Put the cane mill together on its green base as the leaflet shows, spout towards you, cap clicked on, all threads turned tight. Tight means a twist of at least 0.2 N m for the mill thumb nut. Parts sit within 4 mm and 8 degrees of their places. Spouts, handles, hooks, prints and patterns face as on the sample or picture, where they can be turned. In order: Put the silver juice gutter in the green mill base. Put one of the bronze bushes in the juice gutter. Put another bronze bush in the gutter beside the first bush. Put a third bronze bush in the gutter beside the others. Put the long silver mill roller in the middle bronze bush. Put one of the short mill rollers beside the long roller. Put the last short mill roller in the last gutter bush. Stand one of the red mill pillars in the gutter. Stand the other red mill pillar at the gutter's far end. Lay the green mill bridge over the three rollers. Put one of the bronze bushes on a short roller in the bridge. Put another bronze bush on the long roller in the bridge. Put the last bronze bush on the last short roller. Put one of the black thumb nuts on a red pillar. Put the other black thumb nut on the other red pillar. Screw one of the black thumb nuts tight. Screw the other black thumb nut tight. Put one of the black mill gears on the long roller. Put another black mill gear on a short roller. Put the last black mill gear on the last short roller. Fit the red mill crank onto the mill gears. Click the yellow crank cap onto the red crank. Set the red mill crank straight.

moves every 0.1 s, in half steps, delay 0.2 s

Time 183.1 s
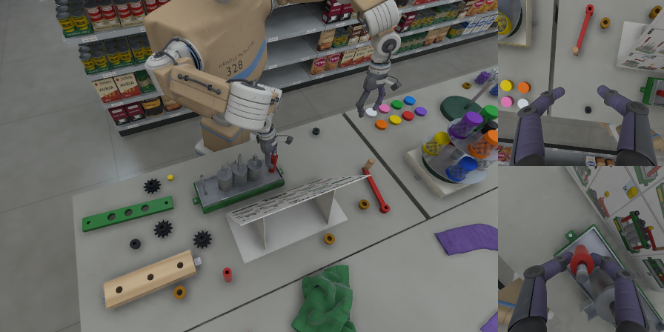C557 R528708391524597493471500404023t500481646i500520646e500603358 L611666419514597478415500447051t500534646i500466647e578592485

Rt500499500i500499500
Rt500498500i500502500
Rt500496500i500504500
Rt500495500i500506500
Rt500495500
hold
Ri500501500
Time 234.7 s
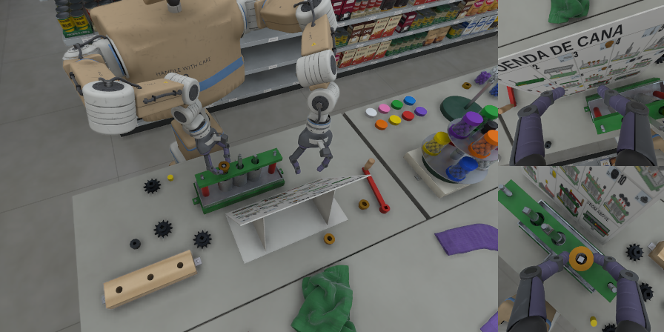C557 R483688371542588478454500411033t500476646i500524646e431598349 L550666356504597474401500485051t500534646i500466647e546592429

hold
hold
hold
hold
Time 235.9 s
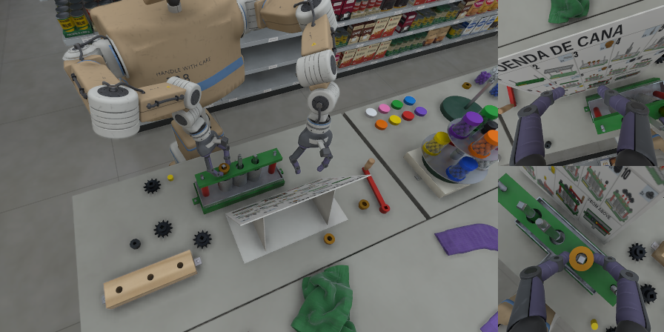C557 R483691372542588478454500411033t500476646i500525646e432601348 L550666356504597474401500485051t500534646i500466647e546592429

hold
hold
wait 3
R498506501
R498510501
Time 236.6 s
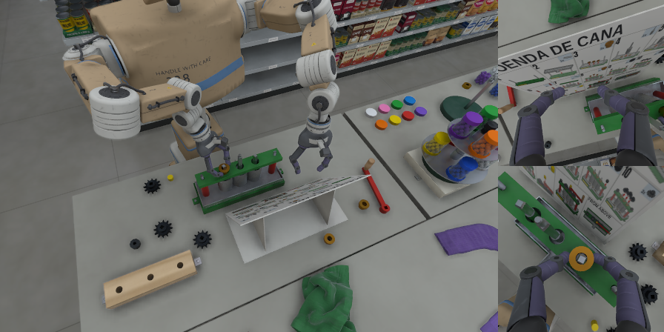C557 R483692372542588478454500411033t500476646i500525646e432601348 L550666356504597474401500485051t500534646i500466647e546592429

R496510502
R497506504
hold
hold
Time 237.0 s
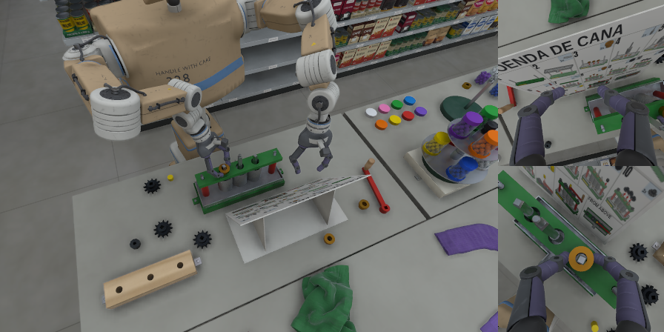C557 R483693372542588478455499411032t500476646i500524646e432602348 L550666356504597474401500485051t500534646i500466647e546592429

Rt500506498i500492498
Rt500499500i500499500
Rt500498500i500502500
Rt500496500i500504500
Rt500494500i500506500
Rt500493500
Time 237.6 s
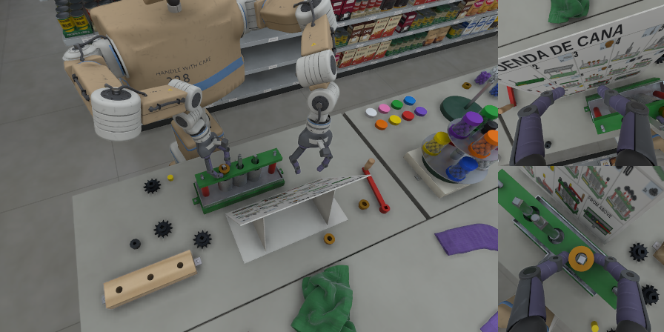C557 R483693372541588478455499411036t500474646i500526646e432603348 L550666356504597474401500485051t500534646i500466647e546592429

Rt500493501i500503501
R499500503
R497492504t500496501
R497480504
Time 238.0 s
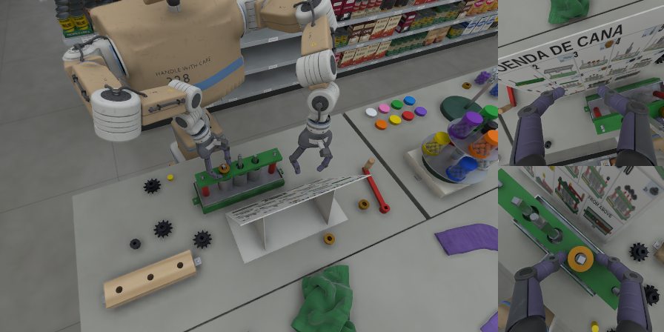C557 R483693372542588478455500411047t500468646i500531646e432603348 L550666356504597474401500485051t500534646i500466647e546592429

R496472502t500499500e492474502
R496472502t500502500
R496478502
Rt500502500
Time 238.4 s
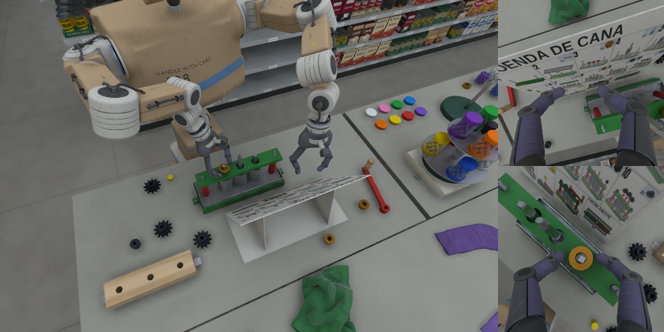C557 R483690372542588478455500411050t500465646i500532647e432598349 L550666356504597474401500485051t500534646i500466647e546592429

hold
hold
Rt500514500i500486500
hold
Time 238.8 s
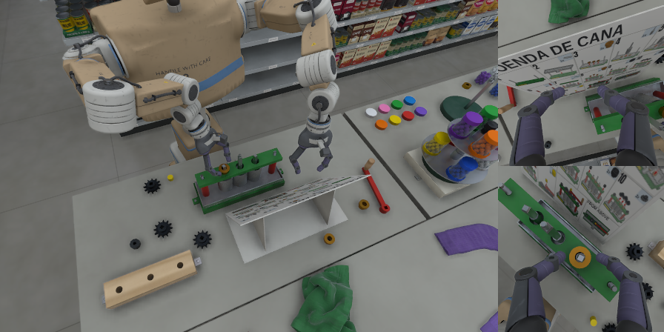C557 R483688372541588478455500411048t500467646i500532647e431597349 L550666356504597474401500485051t500534646i500466647e546592429

hold
hold
hold
hold
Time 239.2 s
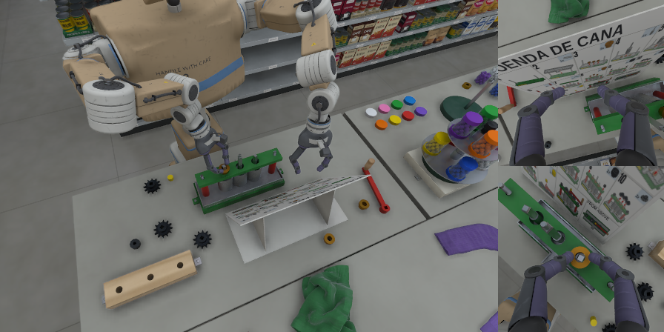C557 R483688372541588478455500411020t500481646i500518647e431597349 L550666356504597474401500485051t500534646i500466647e546592429

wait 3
R497504504
R497510504
R497514504
R497518504i500499500
R497522504i500498500
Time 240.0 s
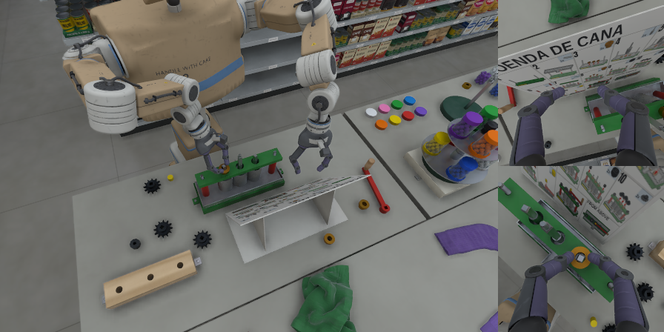C557 R483689371542588478454499411021t500481646i500519647e432598349 L550666356504597474401500485051t500534646i500466647e546592429

R497524504i500496500
R497524504t500499500
R497524504i500495501
R498524505i500495502
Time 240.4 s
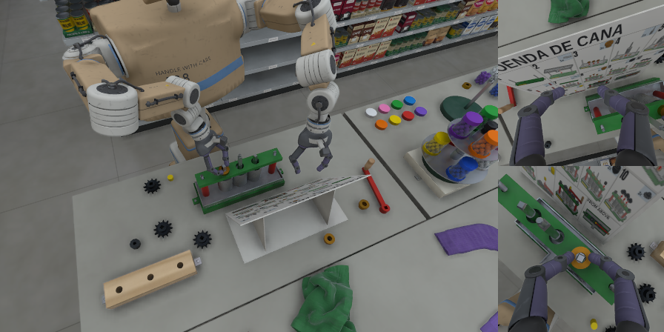C557 R483691371542588478454499411021t500481646i500519646e432600349 L550666356504597474401500485051t500534646i500466647e546592429

R498524505504500503500t500501500i500496504
hold
hold
R500496509i500502501 L512488523503492501500
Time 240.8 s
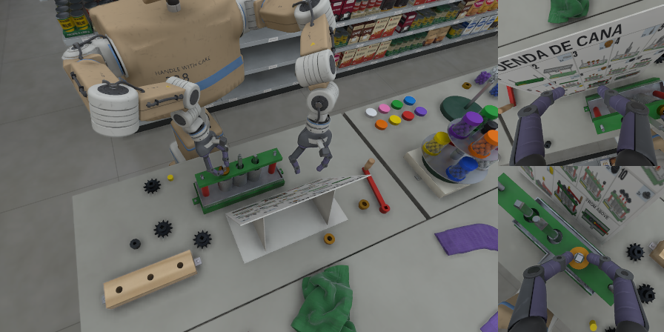C557 R483691371542588476454498411020t500479646i500516646e432600349 L549666356504597474401500485051t500534646i500466647e545592429

R505470504t500501500i500501500 L525478546504482500500
R518450479505496502500t500499500i500501499 L538466570505476502500
R530442451504490503500t500488500i500512500 L542460586505476502500e541460558
R550452436503488505500i500514501 L547458595508474502500e534450566
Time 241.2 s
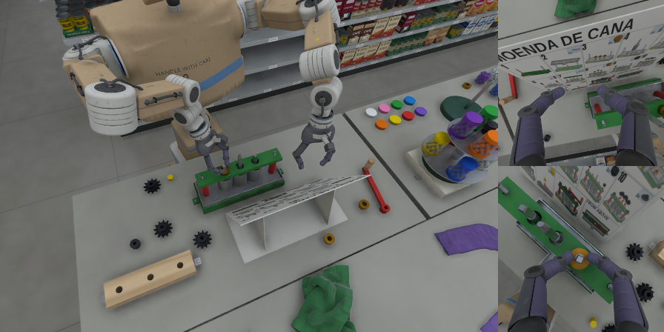C557 R484687370541589479455499411020t500480646i500516646e429597348 L554663364506597477403500475051t500534646i500466647e550589434

R564464438502488504500 L545460591508474502500e526458561
R569478455502488504500i500506500 L541466575508476502500e519474547
R564488476502488504500i500503500 L533474560506478503500e507476533
R542494493 L517484536505486502500e497482515
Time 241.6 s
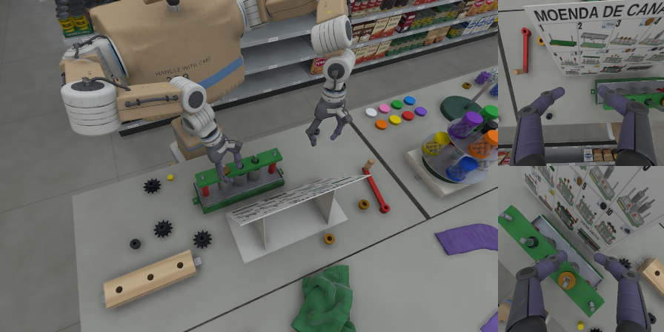C557 R496679358539591484463500407044t500469646i500529647e425596346 L564656381508598482409500458051t500534646i500466647e557581448

L504492516
L495496503
L494496501500500500500
L496498500
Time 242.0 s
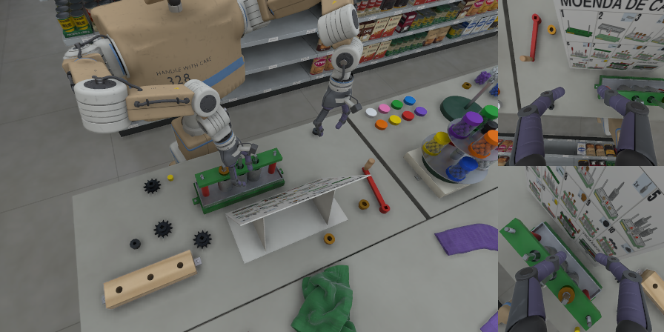C557 R502679357539591486466500406046t500469646i500531647e428596347 L566654386508599485412500453051t500534646i500466647e557578451

hold
B499501496
B498504488
B497507478
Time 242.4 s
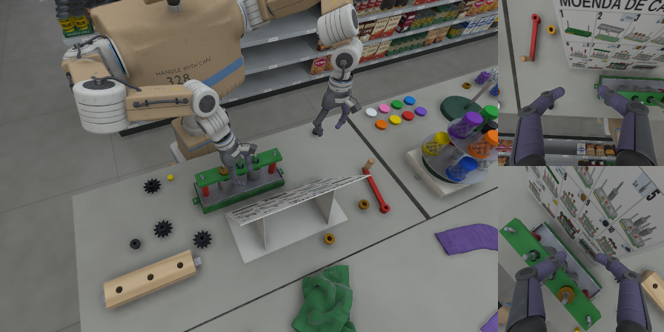C557 R502679357539591486465500406046t500469646i500531647e428596348 L566654385508599485411500453051t500534646i500466647e557578451

B496510469
B495512461
B494515453
B493517445
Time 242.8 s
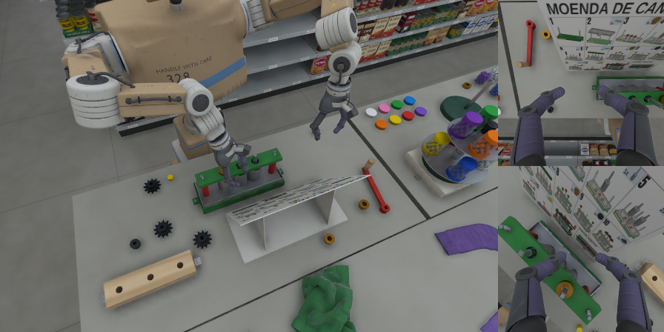C557 R496679356538591483458500409046t500469646i500531647e422596353 L563654379507598484408500460051t500534646i500466647e559578445

B492520439
B491522433
B491524425
B491525421
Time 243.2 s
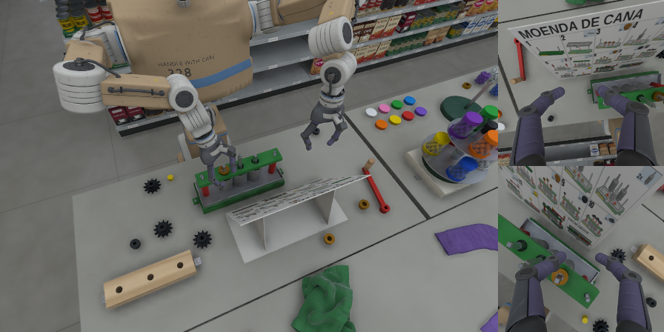C557 R484679356534591476443500418046t500469646i500531647e410596365 L554654367504599483403500477051t500534646i500466647e562578433

B490526419
B489527414
R499496503 B490527414
B490529411
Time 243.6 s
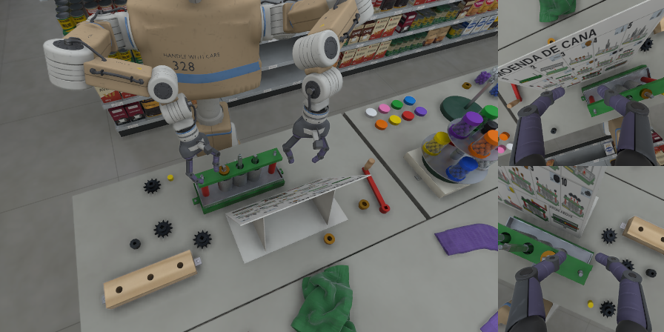C557 R469679358528591469426500433046t500469646i500531647e399596384 L539654354500599483400500499051t500534646i500466647e561578416

B490528414
B489527415
B490527416
B490526419
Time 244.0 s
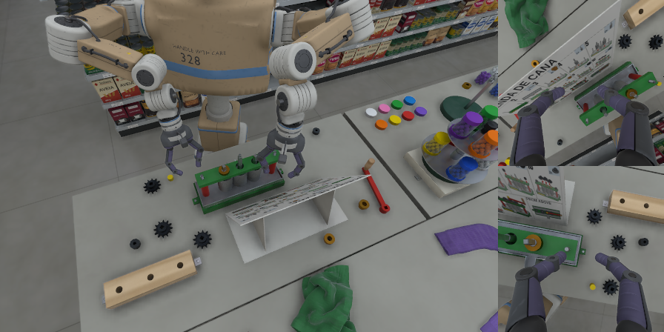C557 R453679365519591463411500454046t500469646i500531647e391596408 L520654343496599483403500524051t500534646i500466647e557578398

B491525422
B491522430
B492521434
B492519441
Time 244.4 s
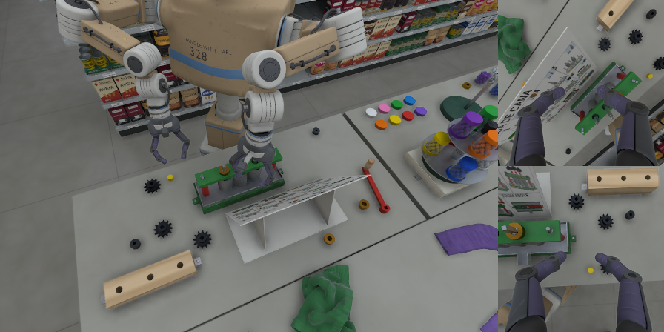C557 R440679374511591460403500474046t500469646i500531647e390596429 L501654338492599485411500545051t500534646i500466647e549578383

B493517447
B494514456
B495511464
B496509473
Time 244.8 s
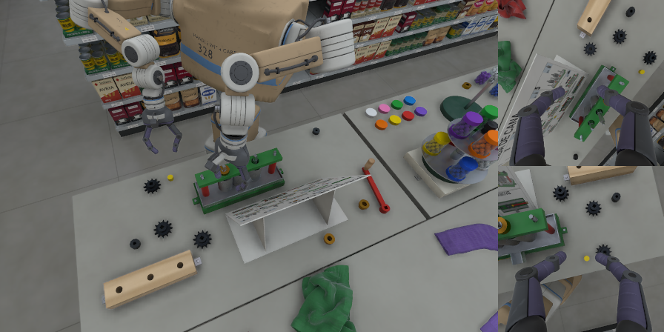C557 R433679383504591459400500490046t500469646i500531647e392596444 L487654337490599486419500559051t500534646i500466647e542578375

B498506483
B499503492
hold
hold
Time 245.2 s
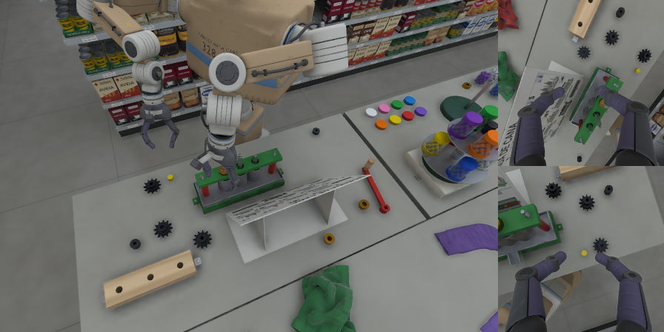C557 R431679385502591459400500495046t500469646i500531647e393596450 L483654337489599487422500563051t500534646i500466647e539578372

hold
hold
L504466503500498500500
L509436500500494500500e487468526
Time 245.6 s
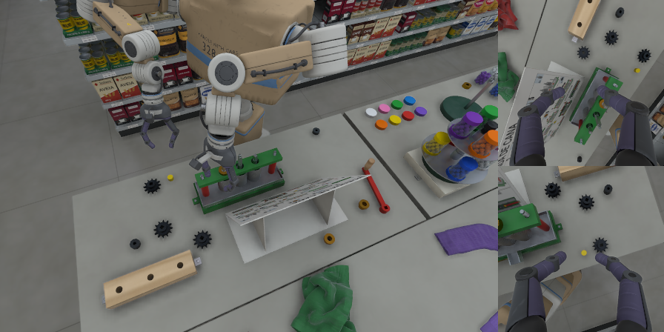C557 R431679385502591459400500495046t500469646i500531647e393596450 L483654338489599487422500562051t500534646i500466647e539578372

L521408493500490500500e487452539
L539406488502488499500e490450544
L563420477502484499500e506460536
L583444468501484497500
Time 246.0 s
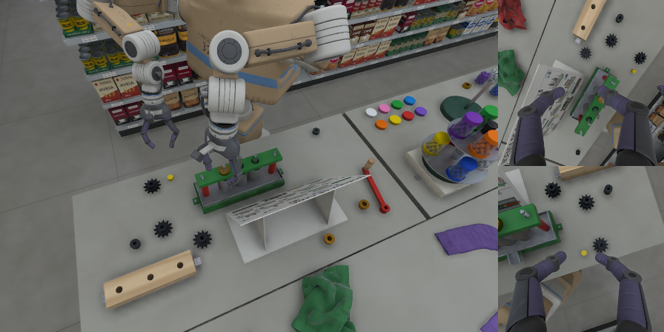C557 R431679385502591459400500495046t500469646i500531647e393596450 L487639336490599487418499558051t500534646i500466647e539570378

L599476464499484498500
L605500463499486498500
L604522466500488500500
L602532469500490500500
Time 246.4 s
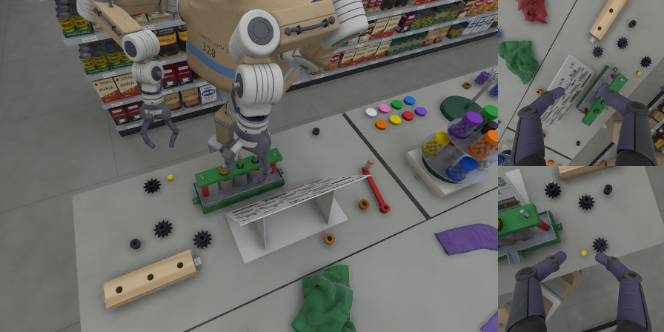C557 R431679385502591459400500495046t500469646i500531647e393596450 L506632328492599486413500548051t500534646i500466647e549566380

L601540472499490498500
L596542475499490498500
L594548476499490498500
L590552478501490497500
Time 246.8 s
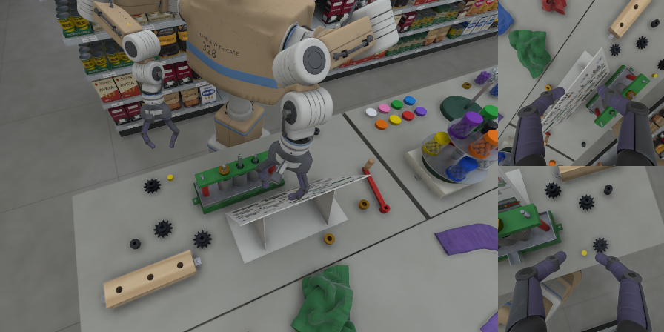C557 R431679385502591459400500495046t500469646i500531647e393596450 L527641322493599486409499542051t500534646i500466647e564571377

L591556480501490497500
L592560481502490499500
L589562483500490500500
L586564487501488497500
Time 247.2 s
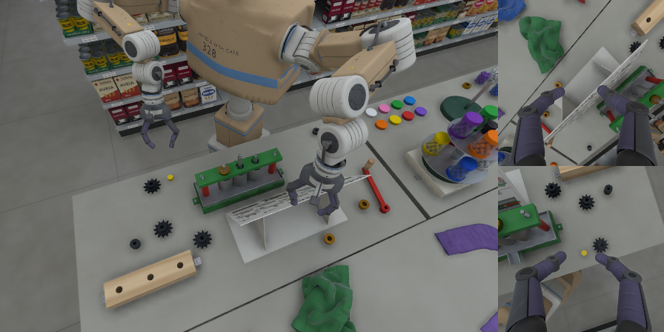C557 R431679385502591459400500495046t500469646i500531647e393596450 L548654316494599487406499535051t500534646i500466647e576580375

L586566490501486497500
L582568492504486498500
L581572494504486498500
L579578498505484497500
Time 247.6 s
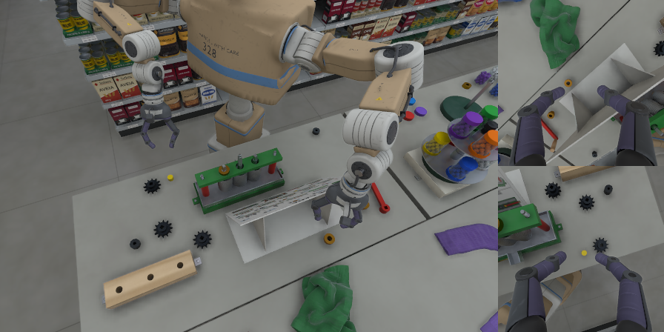C557 R431679385502591459400500495046t500469646i500531647e393596450 L563667314496599488404499527051t500534646i500466647e585590373

L573580504505480497500
L568584508508476498500e508560486
L557586517508472498500e502566483
L546588522511468499500e497558486
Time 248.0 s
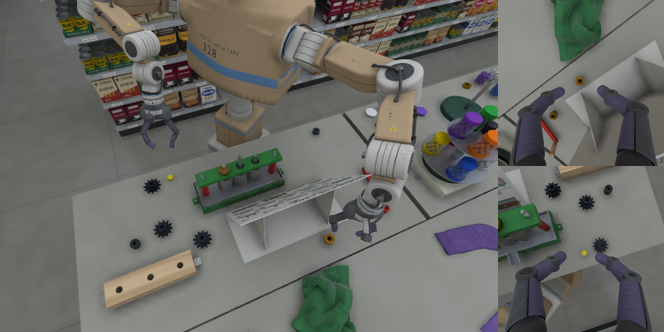C557 R431679385502591459400500495046t500469646i500531647e393596450 L580686314499600494401500512051t500534646i500466647e588601371

L531586531513464500500e490552485
L512578534513464500500e487548484
L495574537512464500500e489550488
L487574539513466502500
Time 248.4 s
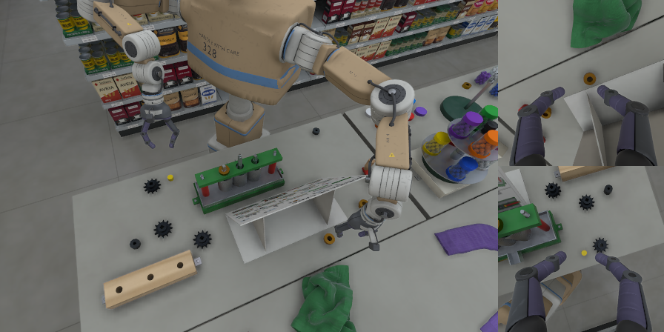C557 R431679385502591459400500495046t500469646i500531647e393596450 L585702319500600502400500490051t500534646i500466647e588612369

L485572531511470503500
L485564522508476502500
L490538515
L496512509501496502500
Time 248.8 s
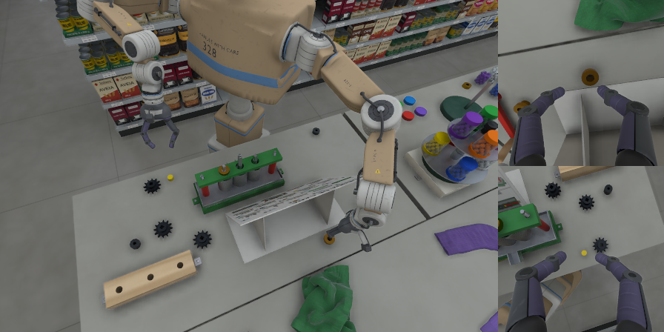C557 R431679385502591459400500495046t500469646i500531647e393596450 L583717324497600509405501469051t500534646i500466647e585621367

hold
hold
hold
hold
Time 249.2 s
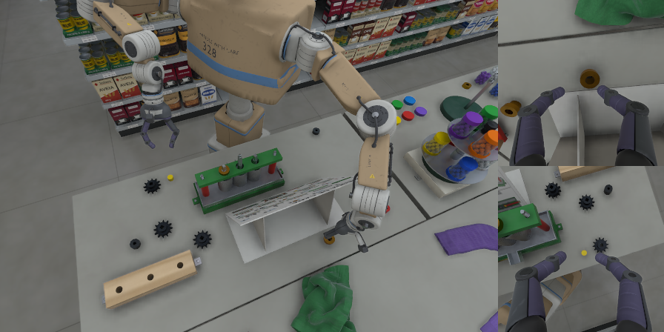C557 R431679385502591459400500495046t500469646i500531647e393596450 L582720325497599510406500467051t500534646i500466647e584622367

L497494504
L496492505
L494492506
hold
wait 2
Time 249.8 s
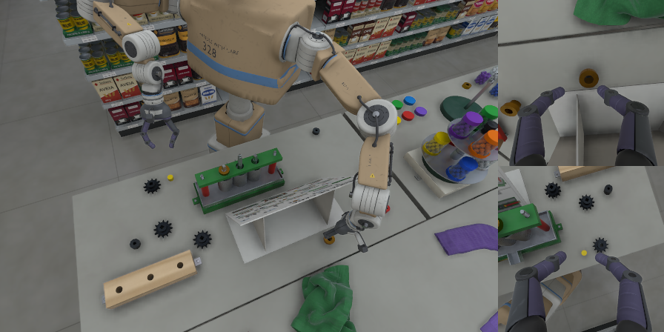C557 R431679385502591459400500495046t500469646i500531647e393596450 L582719325497599510406500467051t500534646i500466647e585622367

L487508498
L478520494
L481530494
L487532498
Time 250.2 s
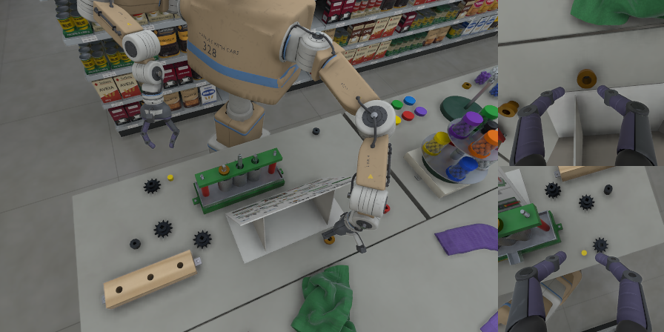C557 R431679385502591459400500495046t500469646i500531647e393596450 L580721324497599510405500467051t500534646i500466647e582624366

L495530503
L498524505
hold
L500500504
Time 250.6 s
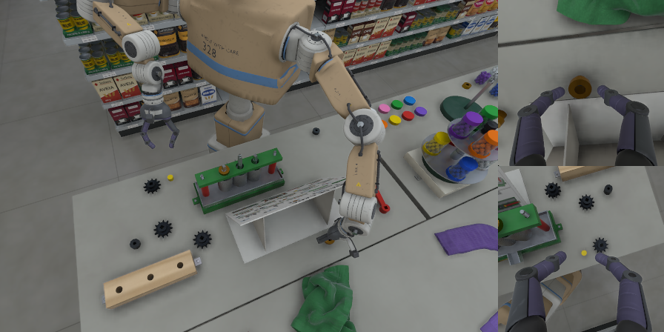C557 R431679385502591459400500495046t500469646i500531647e393596450 L578729323497599510406500467051t500534646i500466647e578628364

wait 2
Lt500494500i500506500
Lt500488500i500512500
Lt500488500i500512500
Lt500498500i500503500
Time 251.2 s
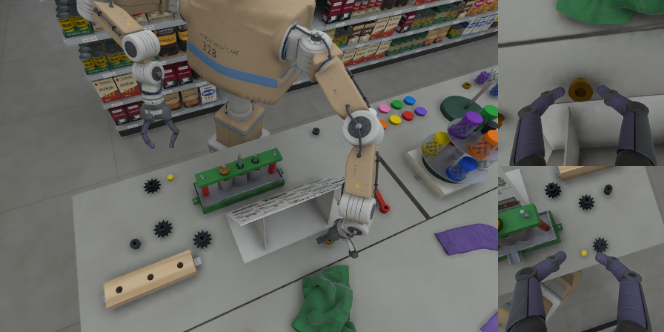C557 R431679385502591459400500495046t500469646i500531647e393596450 L578729323497599510406500467040t500528646i500471647e578629364

Lt500496499i500507498
Lt500492497i500514495
Lt500489496i500516494
Li500515495
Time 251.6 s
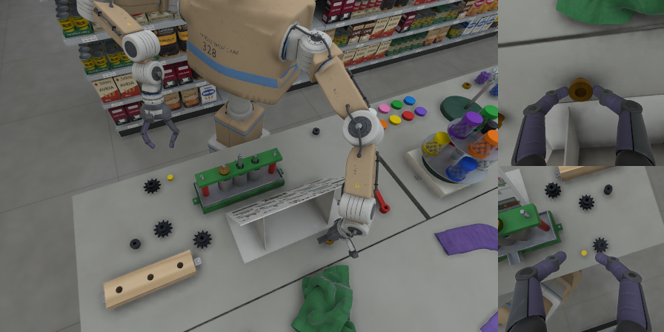C557 R431679385502591459400500495046t500469646i500531647e393596450 L578729323497599510406500467034t500525646i500475647e578629364

Lt500488496i500516495
hold
Lt500489497
L497490504
L494466497500502500500
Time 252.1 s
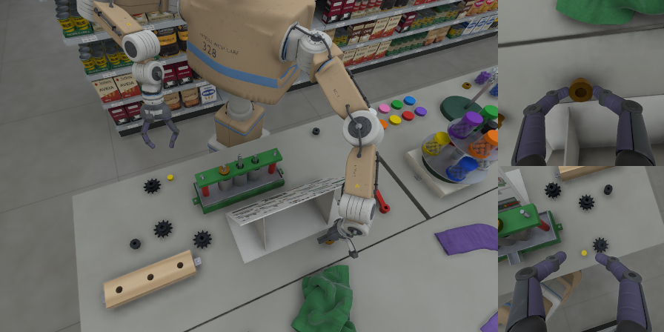C557 R431679385502591459400500495046t500469646i500531647e393596450 L578729323497599510406500467032t500524646i500476646e578629364

L490436490500504500500
L480410477499504498500
L469400469499504498500
L458392466
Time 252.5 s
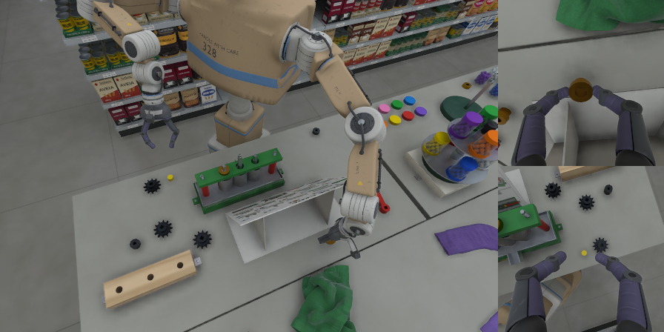C557 R431679385502591459400500495046t500469646i500531647e393596450 L577718320497599510405500469032t500524646i500476646e577623363

L454392470497502499500
L451394481
L450392491496502497500
L446392502496504497500
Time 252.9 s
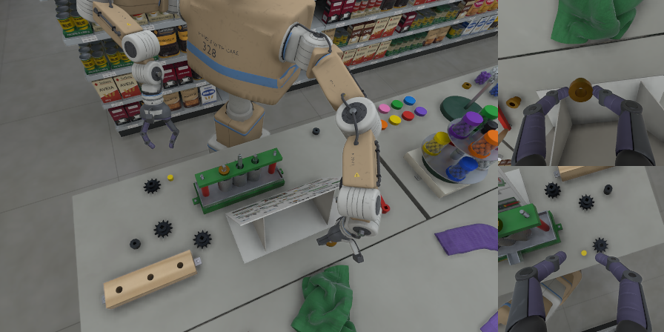C557 R431679385502591459400500495046t500469646i500531647e393596450 L568697312497600508404500471032t500524646i500476646e567613360

L445394512495504498500e490432510
L444398522495506498500e501430518
L442400532494508497500e504426523
L441404539494508497500e499426528
